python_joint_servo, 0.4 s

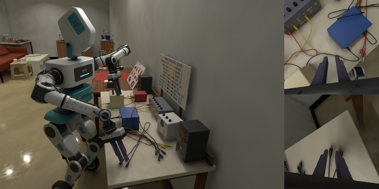R joints 98 48 -122 83 75 -45 135, 633 -358 37, 47 -7 -88, -88 -1 -47, 23. L joints 120 38 -101 132 97 -81 92, 362 118 198, 26 0 -96, 0 -100 0, 23. Torso joints 322. Base. Camera 953 -1029 696, -31 88 -36, 94 34 4
right.servo_j([1.719, 0.845, -2.134, 1.445, 1.309, -0.791, 2.360])
right.gripper.move(0.023)
left.servo_j([2.088, 0.661, -1.769, 2.303, 1.691, -1.408, 1.611])
left.gripper.move(0.023)
torso.move(0.322)
base.move(0.000, 0.000, 0.000)

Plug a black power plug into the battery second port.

right.servo_j([1.689, 0.522, -2.076, 0.958, 1.665, -1.260, 2.007])
